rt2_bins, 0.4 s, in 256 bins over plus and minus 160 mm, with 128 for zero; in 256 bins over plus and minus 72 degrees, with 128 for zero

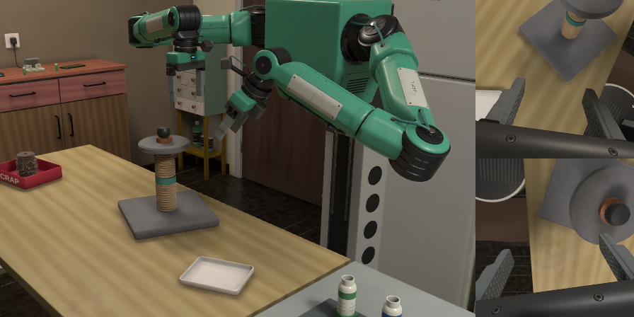R 446 -125 338, 1 1 -100, 95 32 1, 100. L 480 133 297, 24 -50 -83, -90 -44 1, 67. Base. Camera 1205 1215 659, -54 -78 -32, -82 57 0

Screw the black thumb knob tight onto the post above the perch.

0 111 121 131 128 128 122 23 128 128 128 128 128 128 99 128 128 128
